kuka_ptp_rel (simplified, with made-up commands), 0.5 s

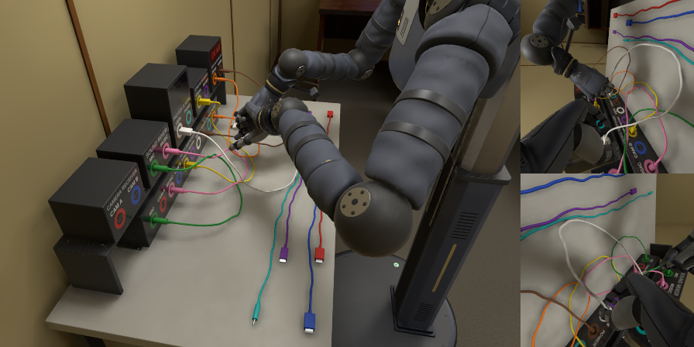R joints 17 21 -47 115 11 -78 -54, 473 -79 119, 62 -39 -69, 8 90 -44, 0, tips 15 38 124, 17 55 125, 6 45 63, -10 43 56, -22 42 51. L joints 32 52 -67 126 17 -36 -24, 465 91 179, 75 -1 -66, 0 100 -1, 18, tips 15 -24 124, 16 -70 126, 6 -44 74, -10 -40 66, -21 -39 59. Torso joints 799. Base. Camera 266 829 673, 15 -78 -61, -98 -18 0

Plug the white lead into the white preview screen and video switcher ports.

R: PTP_REL {A1 6.89, A2 -2.00, A3 -0.50, A4 -18.72, A5 9.04, A6 13.04, A7 -10.42}
R: SET_thumb({thumb_x 0.9, thumb_y 2.7, thumb_z -1.5})
R: SET_index({index_x 1.0, index_y -2.6, index_z -1.5})
R: SET_middle({middle_x 0.0, middle_y 0.0, middle_z -1.1})
L: PTP_REL {A1 -0.03, A2 -0.02, A3 0.01, A4 0.05, A5 -0.07, A6 -0.07, A7 0.02}
